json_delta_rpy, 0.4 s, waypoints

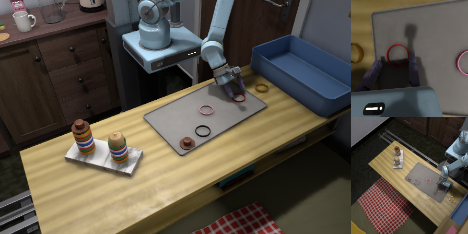R 555 80 37, 60 13 -79, 22 -98 0, 63. Base. Camera 1245 -585 775, -64 37 -68, 51 86 -2

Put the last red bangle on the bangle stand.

{"arm": {"position": {"x": 12.7, "y": 2.4, "z": -15.3}, "rotation": {"roll": 0.0, "pitch": -0.1, "yaw": 0.0}}, "base": {"forward": 0.0, "left": -0.2, "turn_left": 0.0}}
